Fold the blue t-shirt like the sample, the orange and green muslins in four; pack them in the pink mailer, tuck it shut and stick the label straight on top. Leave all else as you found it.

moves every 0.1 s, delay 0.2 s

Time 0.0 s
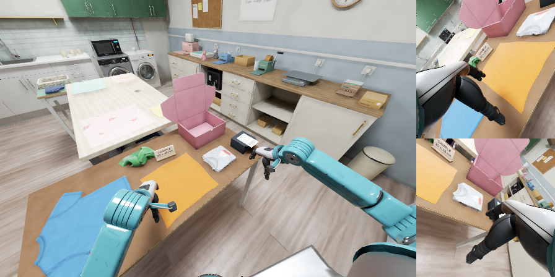C540 R558628350500600500468500595096t515488623i521606624m504606625e615588273 L453628309500600500532500405096t515512623i521394624m504394625e434617230 E481541

hold
R500499500 L500499500
Re501502501 Le500504503
Re502505503 Le501508506
Re503507504 Le501512509
Re504508505 Le502514512
Re504510506 L500499500e502516514
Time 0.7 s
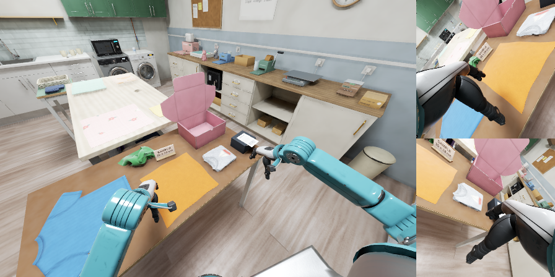C540 R558625349500600500468500595096t515488623i521606624m504606625e616587274 L454625309500600500532500405096t515512623i521394624m504394625e435617231 E481541

R500499500e504511507 Le502517516
Re504511507 Le502517517
Re504510507 Le502516516
Re503509506 L500500500e502514515
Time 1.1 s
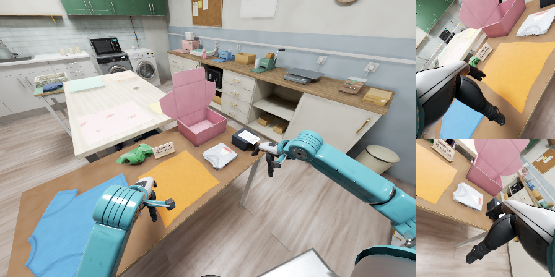C540 R559617347500600500468500595096t515488623i521606624m504606625e618584274 L454617307500600500532500405096t515512623i521394624m504394625e436616235 E481541

R500501500e502508505 Le502512513
Re502506504 L500501500e510510508
Le515508502
hold
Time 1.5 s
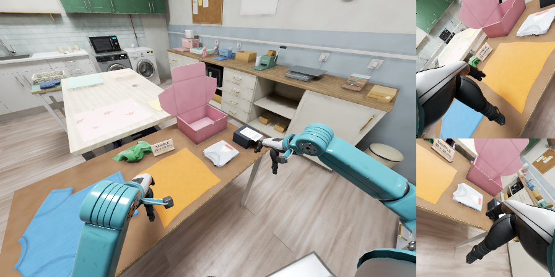C540 R560610345500600500468500595096t515488623i521606624m504606625e620580274 L455610304500600500532500405096t515512623i521394624m504394625e439614238 E481541

hold
hold
hold
hold
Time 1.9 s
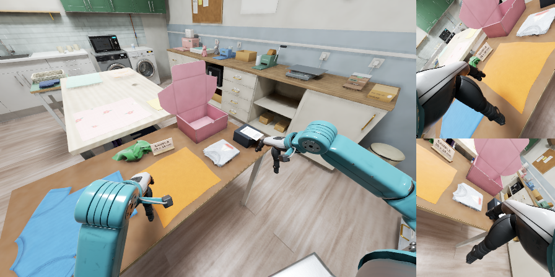C540 R560609345500600500468500595096t515488623i521606624m504606625e620579274 L455609304500600500532500405096t515512623i521394624m504394625e442614237 E481541

E503502
E520515
E546534
E567549
E568550
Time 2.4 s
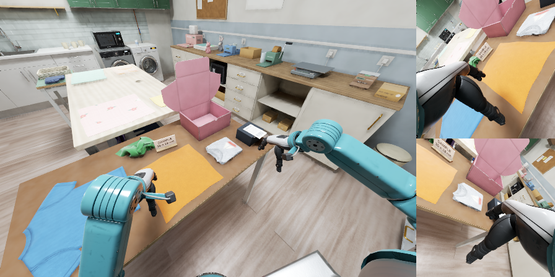C545 R572608338500600500479500598096t515488623i521606624m504606625e624578261 L464608310500600500521500402096t515512623i521394624m504394625e443613245 E488545

E548536
hold
hold
hold
